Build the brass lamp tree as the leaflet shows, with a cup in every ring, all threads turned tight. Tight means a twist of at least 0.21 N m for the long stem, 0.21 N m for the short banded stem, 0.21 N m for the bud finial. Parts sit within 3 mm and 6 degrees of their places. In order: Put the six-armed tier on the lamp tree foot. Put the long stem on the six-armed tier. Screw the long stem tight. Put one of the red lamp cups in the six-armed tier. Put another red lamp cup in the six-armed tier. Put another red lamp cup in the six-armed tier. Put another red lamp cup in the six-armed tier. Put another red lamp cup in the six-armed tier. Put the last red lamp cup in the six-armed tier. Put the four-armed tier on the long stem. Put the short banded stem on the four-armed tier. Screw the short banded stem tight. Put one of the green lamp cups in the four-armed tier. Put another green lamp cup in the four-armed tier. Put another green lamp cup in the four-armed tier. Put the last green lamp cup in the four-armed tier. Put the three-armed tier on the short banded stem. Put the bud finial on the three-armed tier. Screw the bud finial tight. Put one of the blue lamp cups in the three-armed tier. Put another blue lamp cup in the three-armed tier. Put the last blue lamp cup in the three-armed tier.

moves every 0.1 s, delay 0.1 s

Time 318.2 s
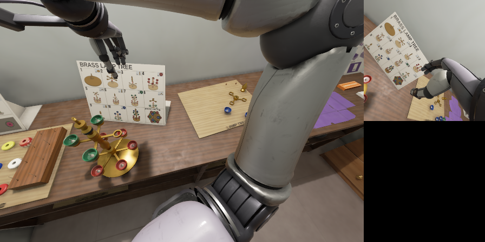C554 R457540328500600500495500600051t512507604i520571606m505571606r492534555e532509293 E469554

R518482504
R508491502
hold
hold
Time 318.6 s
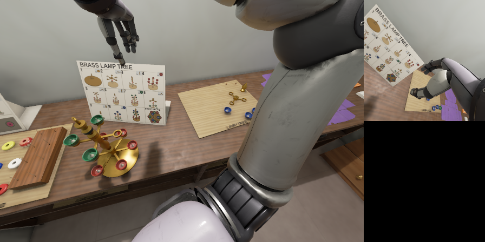C554 R464534330499600500506500600051t512507604i520571606m505571606r492534555e535508291 E469554

hold
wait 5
B499496500
B495484500
B490469500
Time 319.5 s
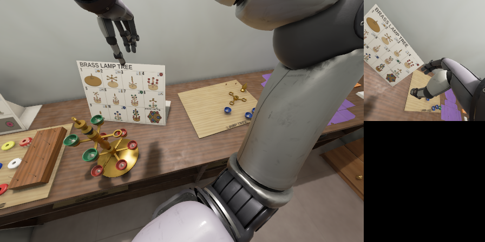C554 R464534330500600500506500600051t512507604i520571606m505571606r492534555e535508291 E469554

B487459500
B486455500
B487460500
R496500499 B491472500
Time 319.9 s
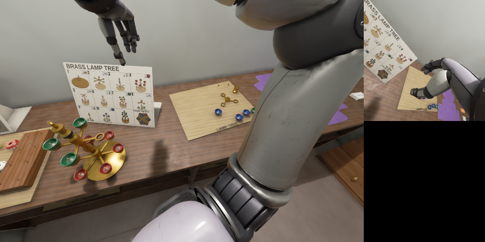C554 R464534330499600500506500600051t512507604i520571606m505571606r492534555e534508291 E469554

B496488500
hold
R494500499500501499500
hold
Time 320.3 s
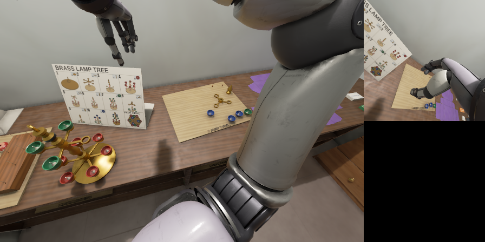C554 R463534330499600500506500600051t512507604i520571606m505571606r492534555e534508291 E469554

hold
hold
hold
hold
